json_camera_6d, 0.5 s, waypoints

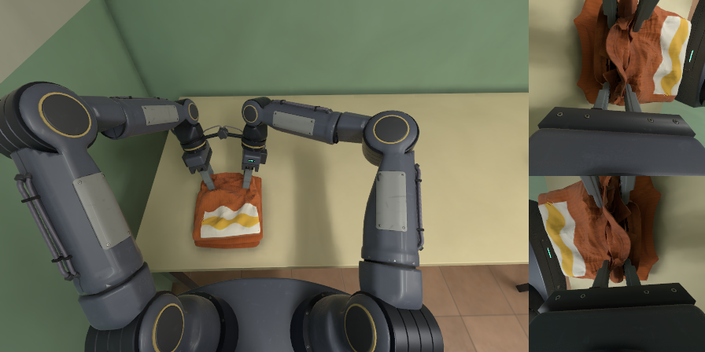R -56 17 727, -19 83 53, -5 -55 84, 25. L -164 20 725, 23 81 54, 6 55 -84, 25. Base. Head 0 54. Camera 680, 0 -58 -81
{"right": {"position": [-0.056, 0.017, 0.727], "rotation": [-0.981, -0.129, -0.144, -0.051, -0.548, 0.835], "gripper": 0.025}, "left": {"position": [-0.164, 0.020, 0.725], "rotation": [0.972, -0.222, -0.079, 0.057, 0.546, -0.836], "gripper": 0.025}, "base": [0.000, 0.000, 0.000], "head": [-0.002, 0.949]}

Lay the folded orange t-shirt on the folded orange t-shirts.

{"right": {"position": [-0.057, -0.009, 0.744], "rotation": [-0.981, -0.130, -0.143, -0.051, -0.539, 0.841], "gripper": 0.027}, "left": {"position": [-0.167, -0.003, 0.740], "rotation": [0.972, -0.223, -0.078, 0.056, 0.538, -0.841], "gripper": 0.027}, "base": [0.000, 0.000, 0.000], "head": [-0.002, 0.947]}
